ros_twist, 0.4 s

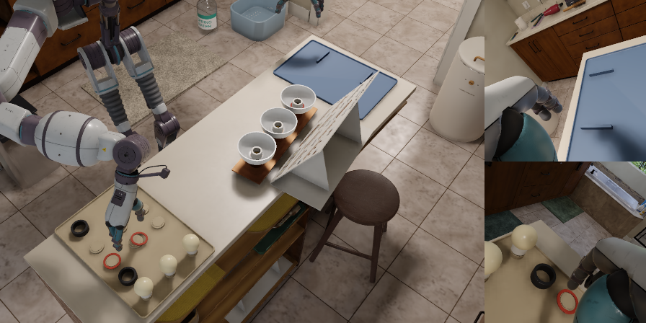R 808 -395 96, -1 0 -100, 45 -89 -1, 58, tips 22 5 153, 22 113 155, 8 54 93. L 382 613 195, 0 0 -100, -71 -71 0, 119, tips 22 22 148, 30 -138 149, 6 -138 150. Camera 1557 -551 1267, -50 38 -78, 60 80 0

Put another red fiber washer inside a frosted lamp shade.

right_twist: {linear: {x: 0.000, y: 0.000, z: 0.000}, angular: {x: 0.00, y: 0.00, z: 0.00}}
right_gripper: {position: 0.033}
right_thumb: {thumb_x: 0.005, thumb_y: 0.033, thumb_z: -0.045}
right_index: {index_x: 0.004, index_y: -0.034, index_z: -0.034}
right_middle: {middle_x: 0.000, middle_y: 0.000, middle_z: 0.000}
left_twist: {linear: {x: 0.000, y: 0.000, z: 0.000}, angular: {x: 0.00, y: 0.00, z: 0.00}}
left_gripper: {position: 0.119}
left_thumb: {thumb_x: 0.000, thumb_y: 0.000, thumb_z: 0.000}
left_index: {index_x: 0.000, index_y: 0.000, index_z: 0.000}
left_middle: {middle_x: 0.000, middle_y: 0.000, middle_z: 0.000}
